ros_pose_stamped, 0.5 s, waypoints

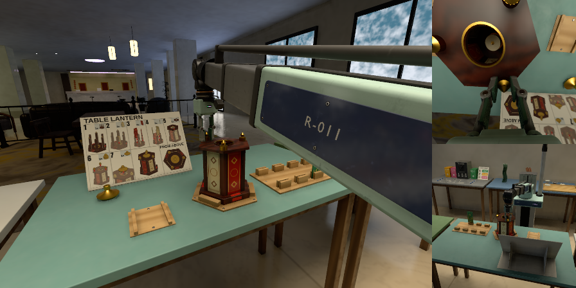R 754 -65 203, 0 -1 -100, -12 99 -1, 24. Camera 102 209 365, 87 -42 -26, -43 -90 -2
pose: {position: {x: 0.7541, y: -0.0649, z: 0.2029}, orientation: {x: 0.059, y: -0.998, z: 0.003, w: 0.003}}
gripper: {position: 0.0241}

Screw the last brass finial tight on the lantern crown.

pose: {position: {x: 0.7544, y: -0.0641, z: 0.2032}, orientation: {x: 0.456, y: -0.890, z: 0.002, w: -0.001}}
gripper: {position: 0.0391}
